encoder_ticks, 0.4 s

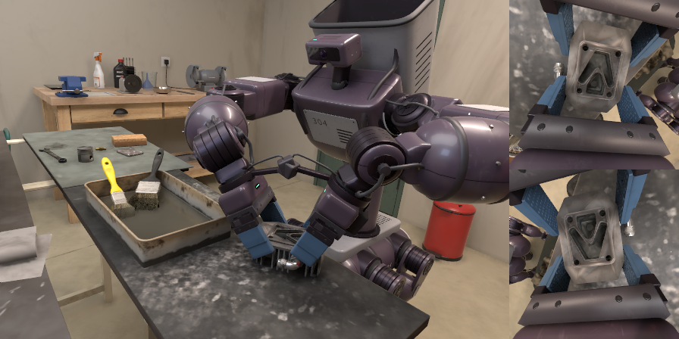R joints 124 11 -77 43 -59 73 -68, 737 254 38, -30 49 -82, 86 51 -1, 82. L joints 74 90 -38 110 100 -65 -21, 701 315 48, 22 -37 -90, -86 -50 0, 82. Torso joints 90. Camera 1103 620 326, -63 -71 -31, -76 64 7
3458,2177,1174,2538,1371,2875,1274,82,2894,3075,1618,3300,3181,1307,1805,82,90

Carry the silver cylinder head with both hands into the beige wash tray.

3482,2200,1184,2558,1379,2893,1301,72,2934,3069,1634,3291,3202,1255,1810,71,90
